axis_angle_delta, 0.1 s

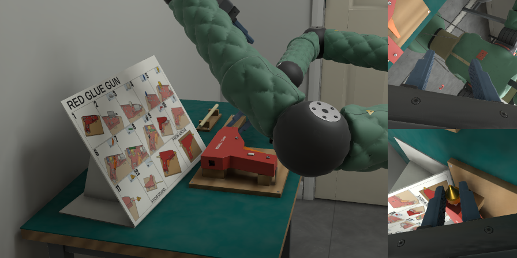R 698 -62 59, 68 41 -61, -70 9 -71, 20. L 671 78 314, -59 -38 -71, -60 -38 70, 50. Base. Camera 574 1326 594, 16 -92 -36, -99 -16 -3

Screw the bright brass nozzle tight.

right position: 0.1 0.0 0.0; rotation: 0.15 0.99 0.00 16.6; gripper: 1.1
left position: 0.0 0.1 0.1; rotation: -0.98 -0.12 0.13 0.1
base: 0.0 0.0 0.0
